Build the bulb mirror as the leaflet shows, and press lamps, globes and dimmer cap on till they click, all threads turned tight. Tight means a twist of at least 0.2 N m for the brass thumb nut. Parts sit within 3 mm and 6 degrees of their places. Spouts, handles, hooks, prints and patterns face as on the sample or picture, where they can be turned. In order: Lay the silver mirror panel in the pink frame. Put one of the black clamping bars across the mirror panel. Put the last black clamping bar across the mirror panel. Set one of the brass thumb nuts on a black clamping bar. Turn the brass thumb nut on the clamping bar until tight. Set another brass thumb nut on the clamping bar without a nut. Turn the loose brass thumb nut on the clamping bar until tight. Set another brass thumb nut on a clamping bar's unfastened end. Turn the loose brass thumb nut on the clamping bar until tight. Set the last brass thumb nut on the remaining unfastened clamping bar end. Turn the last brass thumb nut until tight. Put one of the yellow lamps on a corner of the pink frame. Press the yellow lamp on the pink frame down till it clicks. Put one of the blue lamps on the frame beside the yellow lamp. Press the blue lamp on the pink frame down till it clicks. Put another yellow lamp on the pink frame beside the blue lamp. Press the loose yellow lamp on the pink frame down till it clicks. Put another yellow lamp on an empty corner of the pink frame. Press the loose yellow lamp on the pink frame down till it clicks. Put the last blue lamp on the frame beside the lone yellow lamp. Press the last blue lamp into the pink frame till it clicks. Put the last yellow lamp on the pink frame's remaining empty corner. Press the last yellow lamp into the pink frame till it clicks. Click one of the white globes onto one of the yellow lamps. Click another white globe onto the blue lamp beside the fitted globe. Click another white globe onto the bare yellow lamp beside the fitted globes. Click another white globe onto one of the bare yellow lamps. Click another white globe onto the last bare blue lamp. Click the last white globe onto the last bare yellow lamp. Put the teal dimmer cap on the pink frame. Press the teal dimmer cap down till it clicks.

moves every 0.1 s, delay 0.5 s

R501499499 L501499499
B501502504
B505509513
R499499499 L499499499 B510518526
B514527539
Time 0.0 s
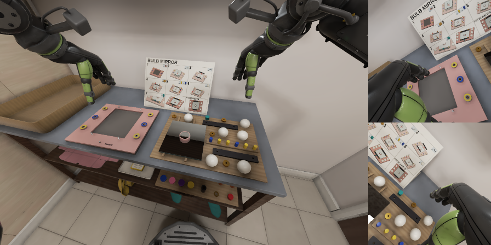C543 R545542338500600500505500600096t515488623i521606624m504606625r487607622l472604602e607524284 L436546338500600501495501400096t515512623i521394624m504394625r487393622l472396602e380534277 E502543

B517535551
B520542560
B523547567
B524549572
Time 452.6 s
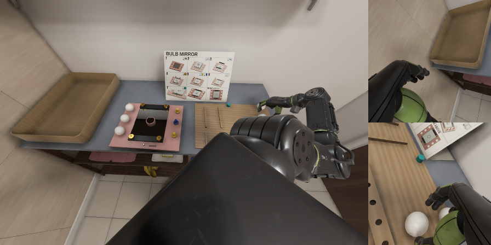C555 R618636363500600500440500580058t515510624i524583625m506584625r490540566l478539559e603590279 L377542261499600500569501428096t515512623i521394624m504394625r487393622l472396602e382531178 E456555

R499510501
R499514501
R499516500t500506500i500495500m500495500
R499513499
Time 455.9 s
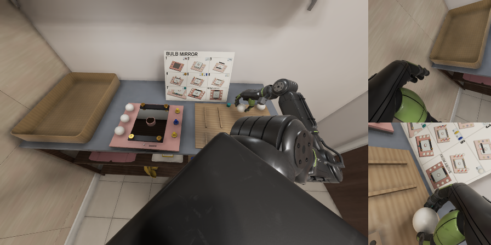C555 R579627367501600500439500579041t515519624i524575625m506574625r490543556l478542551e601595276 L378542261499600500569501428096t515512623i521394624m504394625r487393622l472396602e382531178 E456555

R448502505500499500500
R448503505
R447503505
R448503505500499501500
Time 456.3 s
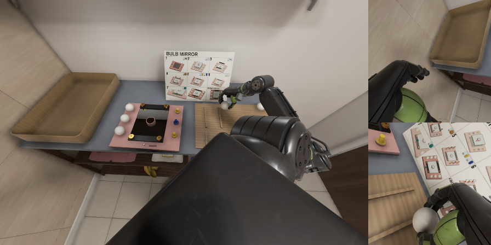C555 R555625370500600500439500579041t515519624i524575625m506574625r490543556l478542551e599596284 L378542261499600500569501428096t515512623i521394624m504394625r487393622l472396602e382531178 E456555

R447503505
R448503505t503522495
R449503504
R452504503
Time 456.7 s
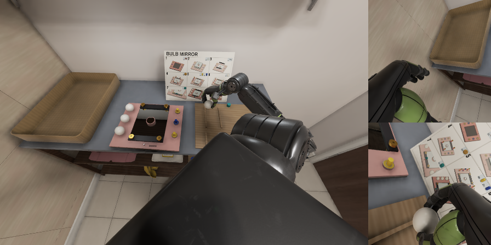C555 R533627372501600500438501579041t515519624i524575625m506574625r490543556l478542551e596597296 L378542261499600500569501428096t515512623i521394624m504394625r487393622l472396602e382531178 E456555

R458506502500499501500
R468506502
R481505501
R492503499
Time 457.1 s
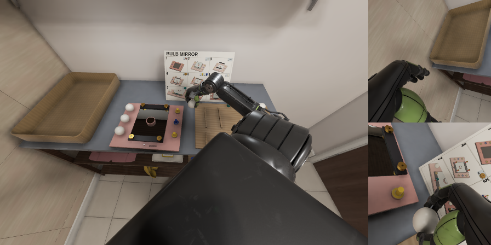C555 R510629375501600500438501578041t515519624i524575625m506574625r490543556l478542551e586598311 L378542261499600500569500428096t515512623i521394624m504394625r487393622l472396602e382531178 E456555

hold
hold
hold
R500499500
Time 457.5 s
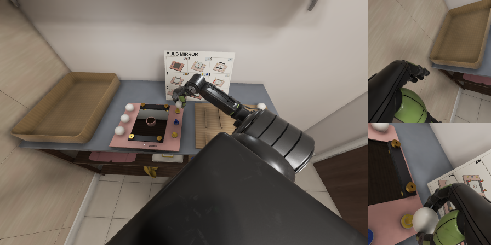C555 R494631377500600499437501578041t516519624i524575625m506574625r490543556l478542551e573602320 L378542261500600500569500428096t515512623i521394624m504394625r487393622l472396602e383531178 E456555

hold
hold
hold
hold
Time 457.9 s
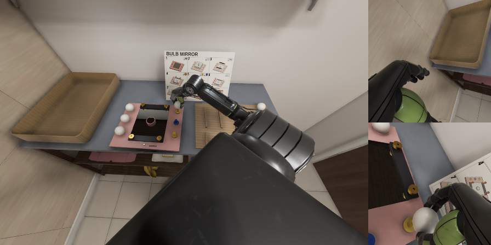C555 R493632377500600500437500578041t516519624i524575625m506574625r490543556l478542551e571603320 L378542261500600500569501428096t515512623i521394624m504394625r487393622l472396602e382531178 E456555

R502498499
hold
hold
R501499499
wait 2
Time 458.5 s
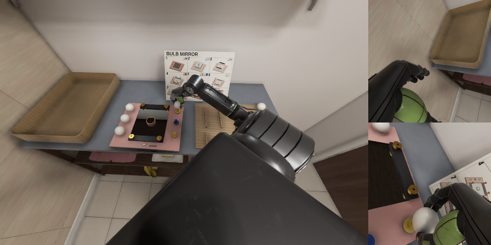C555 R492632377500600500437500578041t516519624i524575625m506574625r490543556l478542551e571603320 L378542261500600500569500428096t515512623i521394624m504394625r487393622l472396602e382531178 E456555

R499502498
R498505496
R498509494
R498512494
R499514496
R500513498
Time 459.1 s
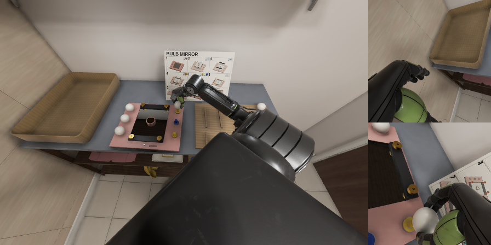C555 R493632377500600500437500578041t516519624i524575625m506574625r490543556l478542551e571603320 L378542261500600500569500428096t515512623i521394624m504394625r487393622l472396602e382531178 E456555

R500510499
R501507499
R501505500
R500503500
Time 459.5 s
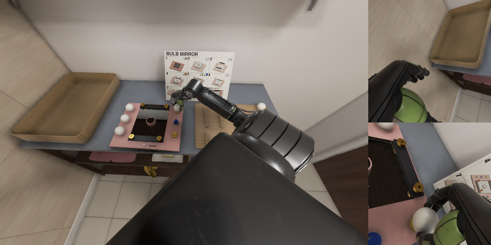C555 R492637375500600500437500578041t516519624i524575625m506574625r490543556l478542551e571605318 L378542261500600500569500428096t515512623i521394624m504394625r487393622l472396602e383531178 E456555

hold
R501500499t501522495m500490498
hold
hold
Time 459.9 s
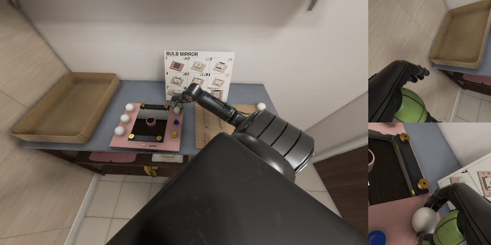C555 R492641375500600500437500578041t516519624i524575625m506574625r490543556l478542551e571606316 L378542261500600500569500428096t515512623i521394624m504394625r487393622l472396602e383531178 E456555

R501502499t502533490i498482496m499484495r500500501
R501504499t504544482i497476493m499479492
R501506499t504545482i497476493m499478492
R501508499t505545481i497474492m500478492
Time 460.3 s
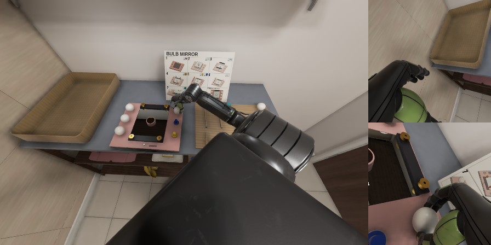C555 R491642375500600500437500578041t516519624i524575625m506574625r490543556l478542551e571606316 L378542261500600500569501428096t515512623i521394624m504394625r487393622l472396602e382531178 E456555

R501510499500500499500r500500499
R501513499t505545481
R501515499i498475493m499477491
R502517499
R502519499
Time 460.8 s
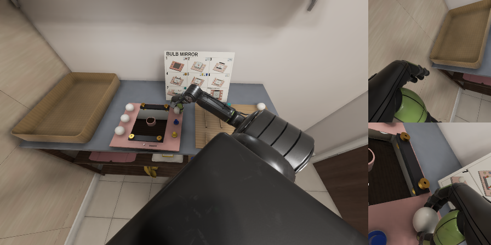C555 R491642375499600500437499578039t515520624i523574625m505573625r490543556l478542551e570607317 L378542261500600500569501428096t515512623i521394624m504394625r487393622l472396602e382531178 E456555

R502521499
R502523498
R500500503500500500500
hold
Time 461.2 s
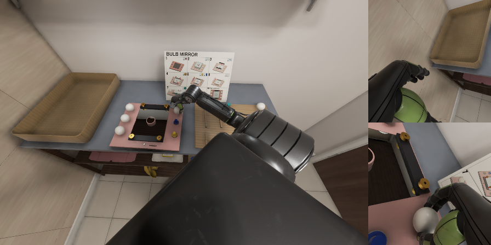C555 R491643376499600501437498578039t515519624i524574625m505573625r490543556l478542551e570607317 L378542261500600501569501428096t515512623i521394624m504394625r487393622l472396602e382531179 E456555

hold
hold
hold
hold
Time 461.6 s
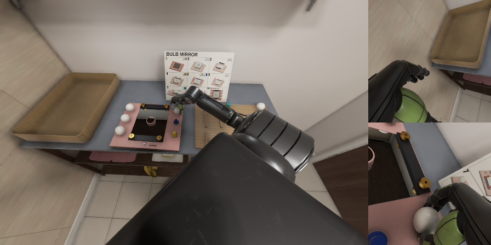C555 R491644376499600502437498578039t514519624i525573625m505572624r490543556l478542551e570607317 L378542261500600501569501428096t515512623i521394624m504394625r487393622l472396602e382531179 E456555

R500499501t503531492i498487497m501488496
R500498501t500505500i500498500m500498500
Rt500498500i500502500m500501500
Rt500497500i500504500m499504500
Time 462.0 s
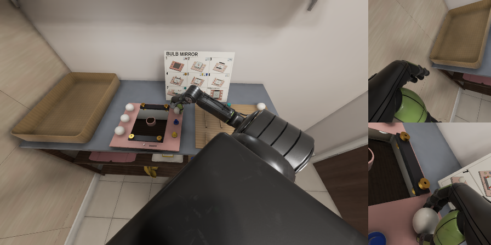C555 R491643376499600502437498578039t514517624i525571625m505570624r490543556l478542551e570607316 L378542261500600500569501428096t515512623i521394624m504394625r487393622l472396602e382531178 E456555

Rt500494499i500508500m500508500r500499501l500499501
Rt500493499i499509500m501511500r500499502
Rt501496500m501508501r500498506l501498505
Rt501500500r500499504l501499504
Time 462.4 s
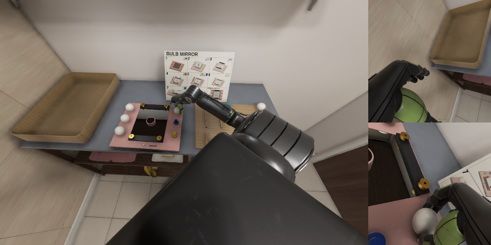C555 R491643376499600502437498578042t514515625i525572625m505571625r490543556l478542551e570607316 L378542261500600500569500428096t515512623i521394624m504394625r487393622l472396602e382531178 E456555

R501499499t500503500r500497504
Rt500503500m501500500r500498503l500500502
R501496499r500499503
R501489499l500500502
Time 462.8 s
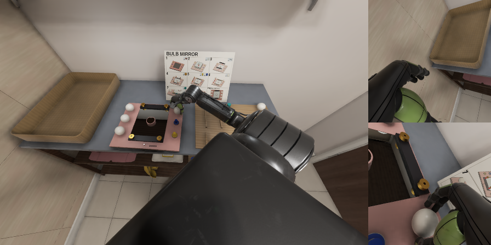C555 R491643376499600502437498578057t514508624i524580625m505580625r490542557l478541552e570607316 L378542261500600500569500428096t515512623i521394624m504394625r487393622l472396602e383531178 E456555

R505482498r500500502
R513476494r500501502l501500502
R526478489t500499500i500502500m500502500
R539485483
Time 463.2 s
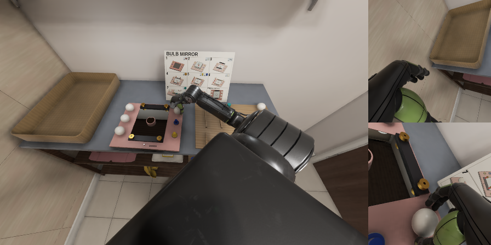C555 R491643376499600502437498578057t515510624i524582625m506582625r490539563l478540556e570607316 L378542261500600500569500428096t515512623i521394624m504394625r487393622l472396602e383531178 E456555

R548492479499500500500i500501500l500500501
R550494478e539486464
R551495477e534489457
R551496477e530490452
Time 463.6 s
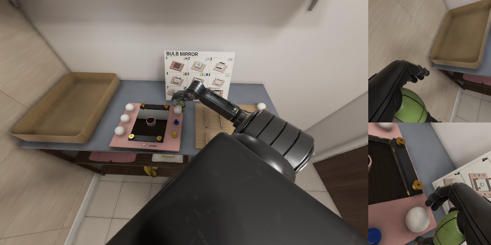C555 R495635374499600502437498578057t515511624i524582625m506582625r490540565l479539558e574604316 L378542261500600500569500428096t515512623i521394624m504394625r487393622l472396602e383531178 E456555

R551496477500499499500e525489450
R552495477
R551495477e512492447
R551496477e498505445
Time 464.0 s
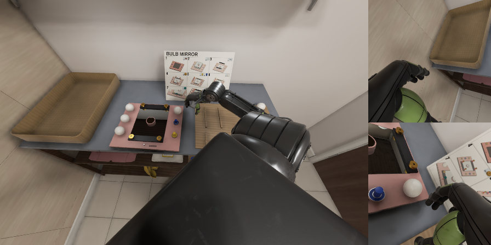C555 R515631365499600501437498578059t515510624i524584625m507584625r490540566l479539559e590597305 L378542261500600500569501428096t515512623i521394624m504394625r487393622l472396602e382531178 E456555

R551498477499500499500e486516447
R550501477e483514454
R549503477e482511460
R550505477e482510467
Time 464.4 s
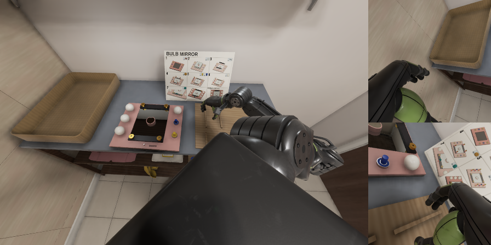C555 R537629355499600501436498577059t515510624i524584625m507584625r490540566l479539559e602592283 L378542261500600500569500428096t515512623i521394624m504394625r487393622l472396602e382531178 E456555

R549506477499499500500e484507474
R549506477e492498478
R549505477e499491481
R550505477e501490485
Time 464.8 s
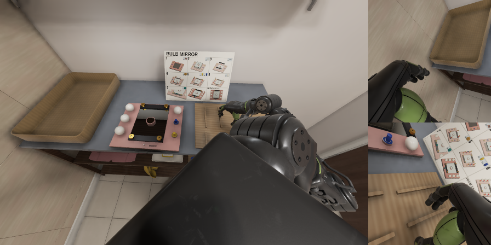C555 R559629345500600501436499577059t515510624i524584625m507584625r490540566l479539559e598596260 L378542261500600500569501428096t515512623i521394624m504394625r487393622l472396602e382531178 E456555

R549504478e496499492
R549505478499499499500e496502498
R544507480e496506503
R537508483e498505504
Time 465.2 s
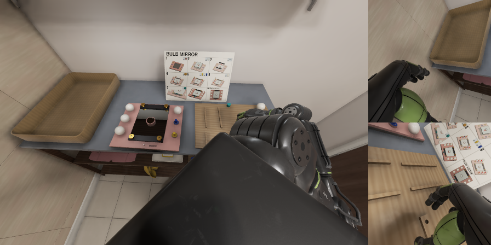C555 R581631335499600501435499576059t515510624i524584625m507584625r490540566l479539559e592598247 L378542261500600500569501428096t515512623i521394624m504394625r487393622l472396602e382531178 E456555

R526508488
R515505494
R507502497
hold
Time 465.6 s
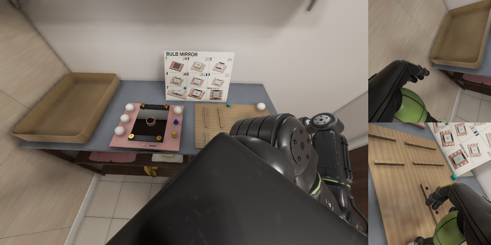C555 R603633325499600500435499576059t515510624i524584625m507584625r490540566l479539559e590597242 L378542261499600500569501428096t515512623i521394624m504394625r487393622l472396602e382531178 E456555

hold
hold
hold
hold
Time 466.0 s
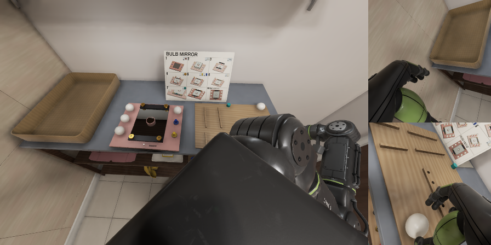C555 R613636320499600500435499576059t515510624i524584625m507584625r490540566l479539559e590598243 L377542261499600500569501428096t515512623i521394624m504394625r487393622l472396602e382531178 E456555

R498500502
hold
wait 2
R499504501
R499510501
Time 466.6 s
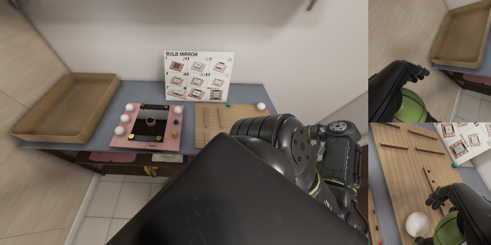C555 R613636320500600500435500576059t515510624i524584625m507584625r490540566l479539559e591598243 L378542261499600500569501428096t515512623i521394624m504394625r487393622l472396602e382531178 E456555

R500515500
R500517500t500506500i500495500m500495500
R499513500
R499507500i500495500m500495500
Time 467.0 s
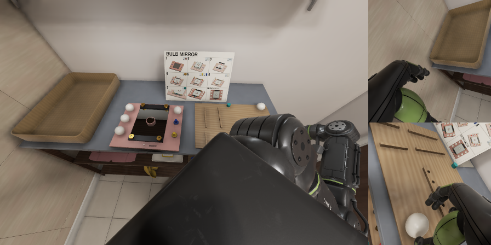C555 R613637321500600500435500576059t515510624i524584625m507584625r490540566l479539559e591598244 L378542261499600500569501428096t515512623i521394624m504394625r487393622l472396602e382531178 E456555

R500503500t500504500i500495500m500495500
Rt500504500i500495500m500495500
Ri500495500m500495500
R499499501t500499500i500495500m500499500
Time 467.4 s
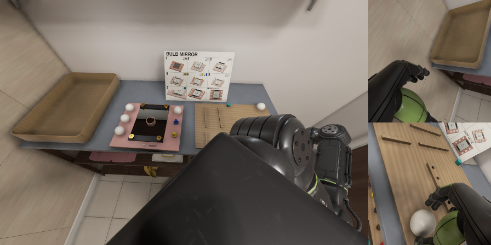C555 R613643321500600500435500576054t515512624i524581625m506582625r490540566l479539559e589600244 L378542261499600500569501428096t515512623i521394624m504394625r487393622l472396602e382531178 E456555

Rt500507499i499498500m500497499
Rt501516498i499495499m500494498r500500497l500500498
Rt502523495i499492498m499490497l501500497
Rt502521496i499491498r500500497
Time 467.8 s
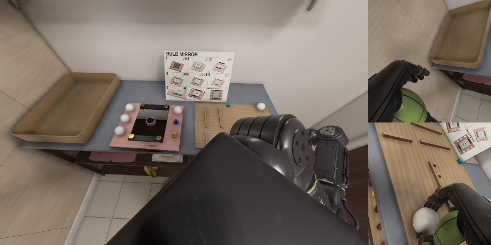C555 R613645321500600500435500576044t515517624i524576625m506576625r490540566l479539559e589600244 L378542261499600500569501428096t515512623i521394624m504394625r487393622l472396602e382531178 E456555

Rt502522495i499489498m500488497r500500497l501501498
Rt501521496m500488497r500500497l501500498
Rl500500498
Rr500500497l500500498
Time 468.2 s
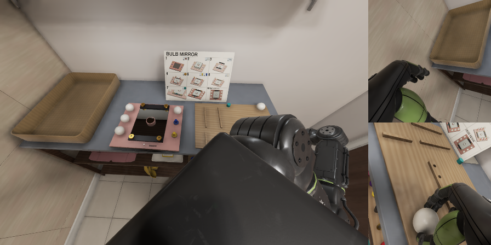C555 R613645321500600500435500576042t515518624i524574625m506575625r490540564l478540558e589600244 L378542261499600500569501428096t515512623i521394624m504394625r487393622l472396602e382531178 E456555

R497496501
R492491502t501522495r500501497l500501498
R482485505
R473480508
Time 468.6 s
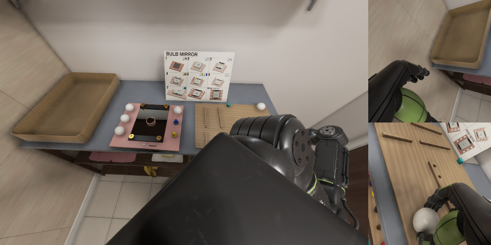C555 R613645321500600500435500576041t515519624i524574625m506575625r490540561l479540555e589600244 L378542261499600500569501428096t515512623i521394624m504394625r487393622l472396602e382531178 E456555

R466476510r500501499l500501498
R462475512
R460478514
R459482517r499501499e497508509
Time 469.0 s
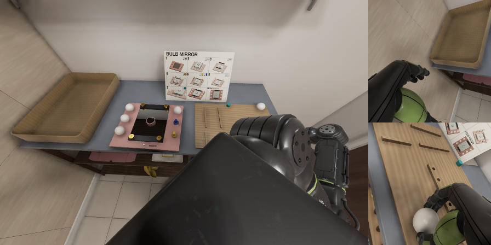C555 R610642321500600500435500576041t515518624i524574625m506574625r490540558l479541553e588600244 L377542261499600500569501428096t515512623i521394624m504394625r487393622l472396602e382531178 E456555

R456487521
R454491524
R452492526
R452493526
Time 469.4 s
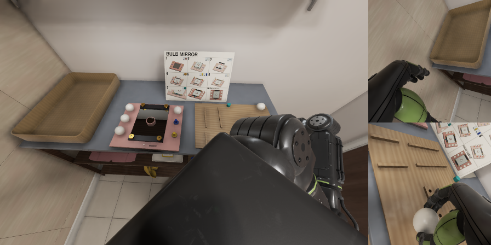C555 R595632326501600500435500576041t515518624i524574625m506574625r490541557l478542551e587600242 L378542261499600500569501428096t515512623i521394624m504394625r487393622l472396602e382531178 E456555

R452494524
R451494523
R450496519e492513532
R449499514e488514530
